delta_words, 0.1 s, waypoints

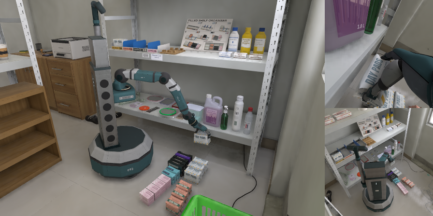R 335 949 1589, 19 94 27, 84 -2 -54, 96, tips 15 -18 120, 21 100 125, 4 99 125. Base. Camera 1253, 0 40 92, 100 1 0

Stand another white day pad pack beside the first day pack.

R left 68 up 105 away 9 tipleft 1 close 8t500503501i500495501m500496500 B500500500
